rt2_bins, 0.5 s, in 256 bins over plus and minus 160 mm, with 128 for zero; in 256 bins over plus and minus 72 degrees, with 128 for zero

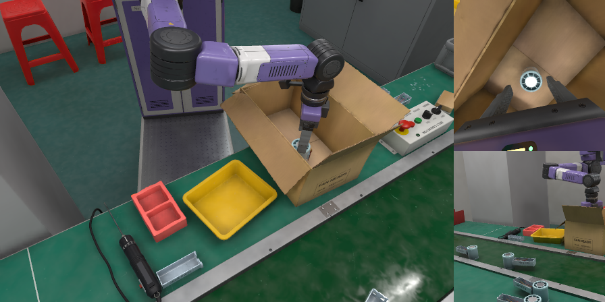R 659 367 108, 0 0 -100, -94 33 0, 78. Camera 1284 59 802, -65 9 -75, 13 99 0

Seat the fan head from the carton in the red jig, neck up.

0 127 129 95 128 128 128 74
